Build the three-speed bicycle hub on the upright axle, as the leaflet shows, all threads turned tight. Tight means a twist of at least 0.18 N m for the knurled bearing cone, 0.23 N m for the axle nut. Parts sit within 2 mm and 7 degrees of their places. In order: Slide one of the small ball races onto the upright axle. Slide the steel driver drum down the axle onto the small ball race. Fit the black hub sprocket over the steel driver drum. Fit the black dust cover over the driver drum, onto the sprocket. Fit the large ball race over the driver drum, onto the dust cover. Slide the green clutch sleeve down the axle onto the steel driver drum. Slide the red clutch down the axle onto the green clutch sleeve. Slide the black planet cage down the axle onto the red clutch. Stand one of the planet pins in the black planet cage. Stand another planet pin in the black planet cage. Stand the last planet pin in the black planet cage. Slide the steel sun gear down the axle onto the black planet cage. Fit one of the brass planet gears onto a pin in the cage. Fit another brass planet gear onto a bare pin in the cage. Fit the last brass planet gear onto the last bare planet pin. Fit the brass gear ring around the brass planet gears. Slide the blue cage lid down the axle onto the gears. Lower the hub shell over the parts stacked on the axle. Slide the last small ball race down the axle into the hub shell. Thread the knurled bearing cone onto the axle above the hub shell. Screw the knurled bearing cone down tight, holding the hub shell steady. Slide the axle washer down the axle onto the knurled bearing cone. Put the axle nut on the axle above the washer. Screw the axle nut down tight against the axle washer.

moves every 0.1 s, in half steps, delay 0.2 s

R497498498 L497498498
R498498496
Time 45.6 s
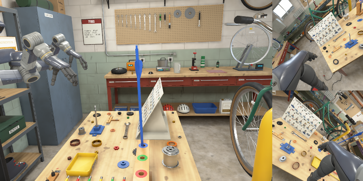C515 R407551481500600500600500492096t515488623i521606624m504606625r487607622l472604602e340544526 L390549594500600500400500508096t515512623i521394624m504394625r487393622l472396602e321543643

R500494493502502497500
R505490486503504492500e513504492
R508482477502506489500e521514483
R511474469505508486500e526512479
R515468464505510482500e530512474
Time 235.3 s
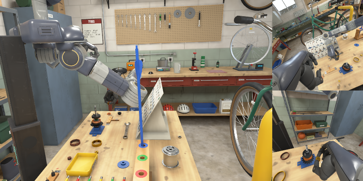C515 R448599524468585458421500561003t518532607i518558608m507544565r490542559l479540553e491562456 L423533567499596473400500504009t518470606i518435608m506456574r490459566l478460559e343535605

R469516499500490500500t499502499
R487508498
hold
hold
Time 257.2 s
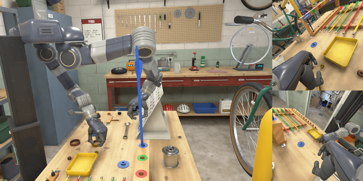C515 R497599471507597475404500472009t518530606i518565608m506544574r490540566l478539559e503505437 L443628462490599486417499556013t517473606i517433608m506456574r490459566l478460559e393584555

L501516484
L502524479498500499500
L503530481
L501528488
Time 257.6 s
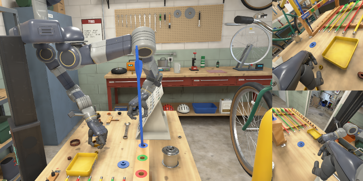C515 R497599471507597475404500472009t518530606i518565608m506544574r490540566l478539559e503505437 L444631459490599486417499556013t517473606i517433608m506456574r490459566l478460559e394584553

L498522496
L497512501
L497504501
hold
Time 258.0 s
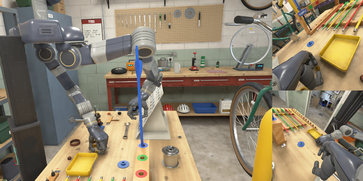C515 R497599471507597475404500472009t518530606i518565608m506544574r490540566l478539559e503505437 L444636457490598486417500556013t517473606i517433608m506456574r490459566l478460559e394585551

Lt500496500i501504500
Lt500495500i501505500
hold
Li500505500
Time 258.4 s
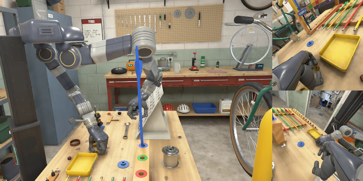C515 R497599471507597475404500472009t518530606i518565608m506544574r490540566l478539559e503505437 L444637457490599486417500556010t518471606i518435608m506456574r490459566l478460559e394585551

Li500505500
Lt500499500i500505500
Li500501500
Lt500499499i500502499m500500499r500500499
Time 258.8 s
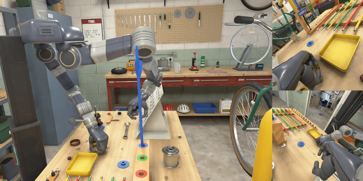C515 R497599471507597475404500472009t518530606i518565608m506544574r490540566l478539559e503505437 L444637457490599486417500556004t517468606i518440608m506456574r490459566l478460559e394585551

Lt501496497i501504497m500500497r500500497l501500498
Lt501494497i501506496
Lm500500497r500500497l501500497
Lt500494498i501508497m500500497r500500497
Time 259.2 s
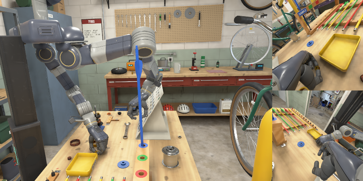C515 R497599471507597475404500472009t518530606i518565608m506544574r490540566l478539559e503505437 L444637457490599486417500556003t518467606i518441608m506456572r490459564l479460558e394585551

Lm500500497l500500498
Lm500500497r500500497l500500498
Lm500500497l500500498
L497498501
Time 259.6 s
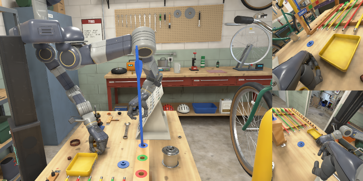C515 R497599471507597475404500472009t518530606i518565608m506544574r490540566l478539559e503505437 L444637457490599486417500556003t518467606i518442608m506456569r490460561l479460556e394585551

L497490501m500500497r500499497l500499498
L496480502
L489478505500504500500
L480484508500510500500m500499498r499499498l500499498e500496517
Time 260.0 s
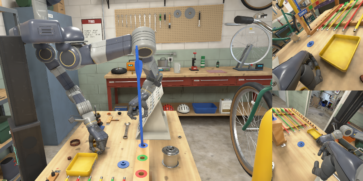C515 R497599471507597475404500472009t518530606i518565608m506544574r490540566l478539559e503505437 L444635457490599486417500556003t518467606i518442608m506456565r490459558l479460553e394585551

L462488517500518500500e491496530
L445492528500526500500e481494543
L436492534500532500500e483488554
L432490536500536500500e497478561
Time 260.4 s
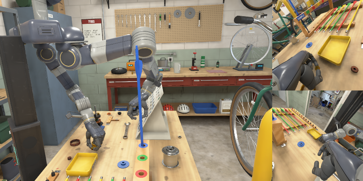C515 R497599471507597475404500472009t518530606i518565608m506544574r490540566l478539559e503505437 L438632460489599487424500564003t518467606i518442608m506455563r490458556l478459551e393584555

L431490538502536501500e511466563
L434488537501536503500e521458562
L438486538501538503500
L443486538502538501500
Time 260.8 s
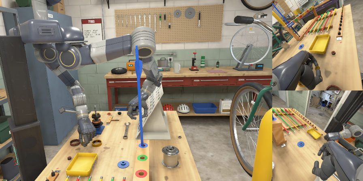C515 R497599471507597475404500472009t518530606i518565608m506544574r490540566l478539559e503505437 L424630468487599490443500582003t518467606i518442608m506455563r490458556l478458551e391580568

L449482536500536500500
L456480536499536502500
L466476535501538503500
L475472534502538501500
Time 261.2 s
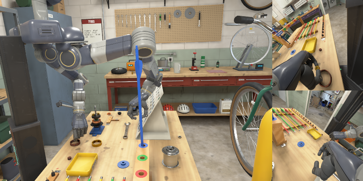C515 R497599471507597475404500472009t518530606i518565608m506544574r490540566l478539559e503505437 L412626477484599494468500595003t518467606i518442608m506455563r490458556l478458551e397570579

L490468532500536500500
L505464532500536500500
L520462531500536500500
L529464529502536501500
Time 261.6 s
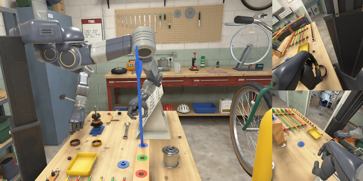C515 R497599471507597475404500472009t518530606i518565608m506544574r490540566l478539559e503505437 L409619485483599500499500600003t518467606i518442608m506455563r490458556l478458551e408552586

L533468530501536503500
L532474531499536502500e517478497
L532478531500536500500e516482494
L530480530500536500500e519482489
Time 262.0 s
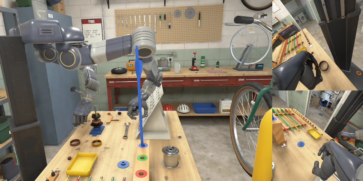C515 R497599471507597475404500472009t518530606i518565608m506544574r490540566l478539559e503505437 L416612491483598504523500597003t518467606i518442608m506455563r490458556l478458551e412546586

L530482530500536500500
L532486531500536500500
L532488531500536500500
L531490533500536500500
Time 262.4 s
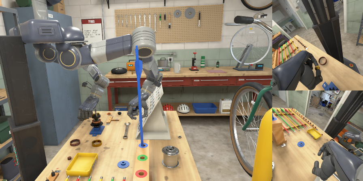C515 R497599471507597475404500472009t518530606i518565608m506544574r490540566l478539559e503505437 L424608498485599508549500587003t518467606i518442608m506455563r490458556l478458551e416542584

L531490533501536498500
L531492533503536499500e528478476
L532492531502536501500
L530492530500536500500
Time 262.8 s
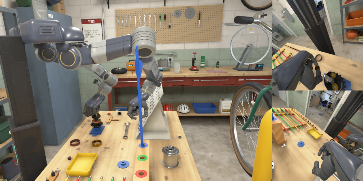C515 R497599471507597475404500472009t518530606i518565608m506544574r490540566l478539559e503505437 L431606506488599512571500570003t518467606i518442608m506455563r490458556l478458551e421540580

L524494526501528498500
L515496520501520498500
L508498510500510500500
hold
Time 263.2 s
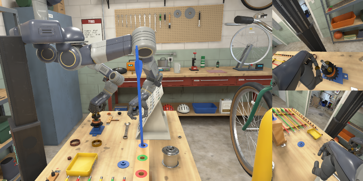C515 R497599471507597475404500472009t518530606i518565608m506544574r490540566l478539559e503505437 L438605512491599515586500552003t518467606i518442608m506455563r490458556l478458551e425536576

hold
L496500499501500498500
hold
hold
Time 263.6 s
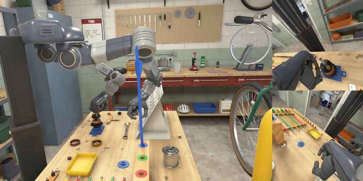C515 R497599471507597475404500472009t518530606i518565608m506544574r490540566l478539559e503505437 L439605513492599515587500549003t518467606i518442608m506455563r490458556l478458551e426536575

L493502503502500501500
L488506507
L483508508501500503500
L483508508501500503500
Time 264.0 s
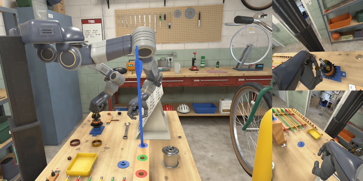C515 R497599471507597475404500472009t518530606i518565608m506544574r490540566l478539559e503505437 L438605513491598516587500549003t518467606i518442608m506455563r490458556l478458551e426536575

L487510505502500501500e499498502
L492508502
L496506499
hold
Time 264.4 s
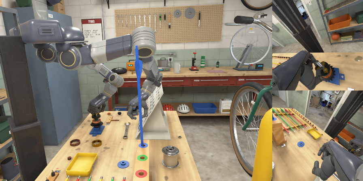C515 R497599471507597475404500472009t518530606i518565608m506544574r490540566l478539559e503505437 L435607514490598517587501549003t518467606i518442608m506455563r490458556l478458551e425537576

L496504499
L496504499
L497504501i502508495r500499500
L497504501
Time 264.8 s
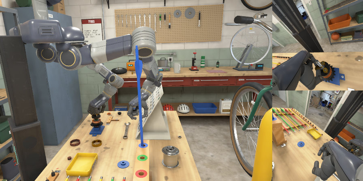C515 R497599471507597475404500472009t518530606i518565608m506544574r490540566l478539559e503505437 L435608514490598517587501549003t518467606i518442608m506455563r490458556l478458551e425537575

L497502501
hold
hold
L497504501
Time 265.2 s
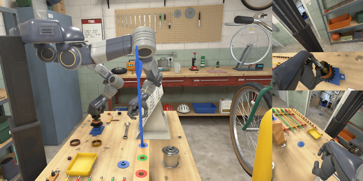C515 R497599471507597475404500472009t518530606i518565608m506544574r490540566l478539559e503505437 L435609514490598517587501549003t518467606i519442608m506455563r490457556l478458551e425538575

L497508501
L497510501
L497508501t500496498i501506497
Lt500499499i500502499
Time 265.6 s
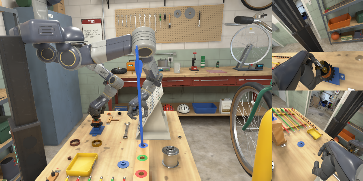C515 R497599471507597475404500472009t518530606i518565608m506544574r490540566l478539559e503505437 L435610514490598517587501549003t518467606i519442608m506455563r490457556l478458551e425538575

Lt500501500i500499500
Lt500503500i500498500
Lt500504502i500497500
Lt500505501i500496500
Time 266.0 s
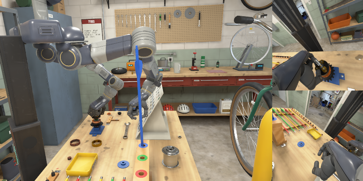C515 R497599471507597475404500472009t518530606i518565608m506544574r490540566l478539559e503505437 L435611514490598517587501549004t518467606i519441609m506455563r490457556l478459551e425539575

Lt500502500i499496500m500500502r500501501l500501501
Lt500500499m500501504r500502503l501502502
Lm500501505r500502503l501502503
Lm500500506r500501505l501501505
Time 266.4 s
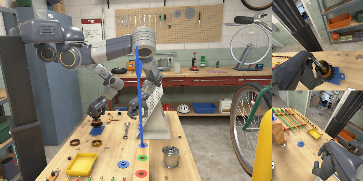C515 R497599471507597475404500472009t518530606i518565608m506544574r490540566l478539559e503505437 L435611514490598517587501549011t518472607i518436608m506455564r490458556l478459551e425539575

Li500500499m500500506
Lm500500505
Lm500500504r500500502l500500502
L497498501m500500502r500500502
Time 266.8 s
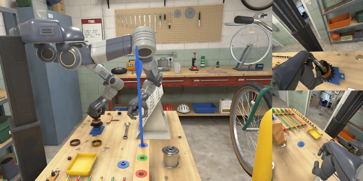C515 R497599471507597475404500472009t518530606i518565608m506544574r490540566l478539559e503505437 L435611514490598517587501549010t518471606i518436608m506456571r490460562l479461556e425539575

L498488499r500500502l500500502
L499474497r500500502
L505466486r500500502l500500502
L510464475r500500502e516482484
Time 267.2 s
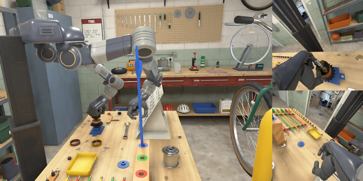C515 R497599471507597475404500472009t518530606i518565608m506544574r490540566l478539559e503505437 L435609514490598516587501549009t518471606i518436608m506456574r490460564l478461558e425539575

L511472469500492500500e518484481
L512486465502484501500t499504500i499496500l501500500
L509502462503474502500t498512502i498487500
L507516461503466502500t496517507i497482507
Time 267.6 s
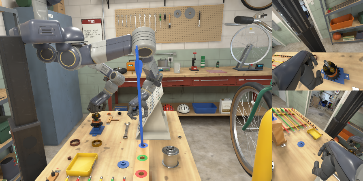C515 R497599471507597475404500472009t518530606i518565608m506544574r490540566l478539559e503505437 L438603508489598516585501553010t518471606i518436608m506456574r490460566l478461560e428535573

L506522463502464501500t497515507
L505524465502464501500
L505528465503464502500t500504502e497516493
L505530465503464502500e497516493
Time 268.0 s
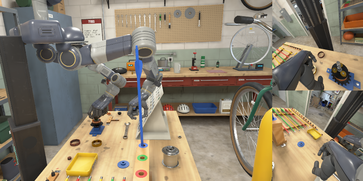C515 R497599471507597475404500472009t518530606i518565608m506544574r490540566l478539559e503505437 L440607500483597515569501572035t514488613i515418614m506456574r490460566l479461560e428539570

L502534468503464502500e492522497
L501536469501464503500e491524499
L503534471501464503500
L503532471501464503500
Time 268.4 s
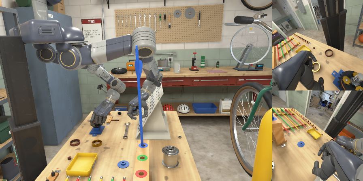C515 R497599471507597475404500472009t518530606i518565608m506544574r490540566l478539559e503505437 L441614492476596512547500588038t515490614i515417614m506456574r490460566l479461560e427543568

L504530469502464504500
L502528468501464503500
L501522474501472503500
L501516481500480500500
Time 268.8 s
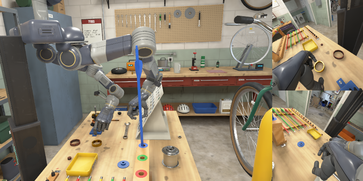C515 R497599471507597475404500472009t518530606i518565608m506544574r490540566l478539559e503505437 L442621485471595506520500598038t515490614i515417614m506456574r490460566l479461560e426548567

L500508490500490500500
Le503496499
hold
hold
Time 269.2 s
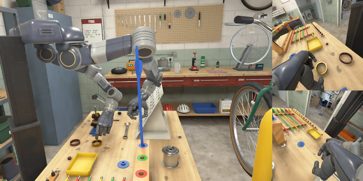C515 R497599471507597475404500472009t518530606i518565608m506544574r490540566l478539559e503505437 L443624481469595503508500600038t515490614i515417614m506456574r490460566l479461560e424552567

L493506496
L488512489
L483520486
L484526484499498497500
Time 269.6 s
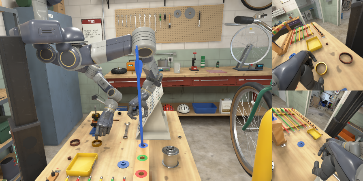C515 R497599471507597475404500472009t518530606i518565608m506544574r490540566l478539559e503505437 L442626480469595503508500600038t515490614i515417614m506456574r490460566l479461560e425552566

L488530489
L492530494500500500500
L496524499
L497518501t501497496i501504494
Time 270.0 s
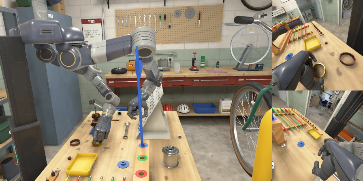C515 R497599471507597475404500472009t518530606i518565608m506544574r490540566l478539559e503505437 L440632478469595502507500600038t515490614i515417614m506456574r490460566l479461560e423556563

L497514501t501494493i501505493e499502494
L497510501
L497506501t501496496i501504498
L497504501t499499502i500503500r500500499
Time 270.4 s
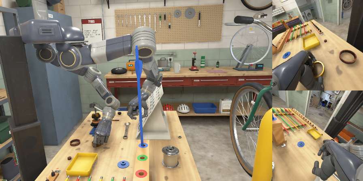C515 R497599471507597475404500472009t518530606i518565608m506544574r490540566l478539559e503505437 L440635478469595502508500600032t516486609i516421609m506456574r490460566l479461560e423557562

L497502501t500495503i501507500m500500497r500500497l500500497
L497502501t500491502i501510499
Lm500500497r500500497l501500497
Lt499490498i501509496m500500497r500500497l501499497
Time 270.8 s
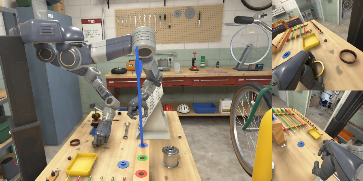C515 R497599471507597475404500472009t518530606i518565608m506544574r490540566l478539559e503505437 L440636478469595502507500600031t516485609i516422608m506456572r490460564l479461558e423557562

Lm500500497
Lm500500497r500500497l500500498
Li501509498m500500497r500500497l500500498
L497494501
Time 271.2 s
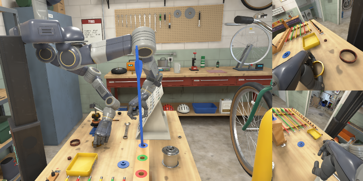C515 R497599471507597475404500472009t518530606i518565608m506544574r490540566l478539559e503505437 L440636478469595503507500600030t516485609i516423607m506456569r490460561l479460555e423557562

L497484501m500500497r500499497l500499498
L498470506498502499500
L498458513498506499500t501491499m500500497l500499498
L499442526500510500500e509466526
